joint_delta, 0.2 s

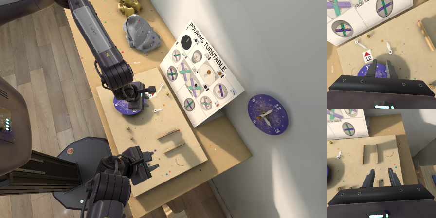R joints 69 74 -98 135 -40 -52 -55, 430 -221 124, 61 1 -79, 2 -100 0, 39. L joints 94 13 -117 98 -65 -26 -34, 509 36 94, 44 7 -90, -41 -87 -26, 27. Torso joints 789. Base. Camera 390 -301 767, 24 36 -90, 91 -42 7

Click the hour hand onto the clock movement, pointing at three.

R500499500500500500500500 L456469519463484405690500 B500500500
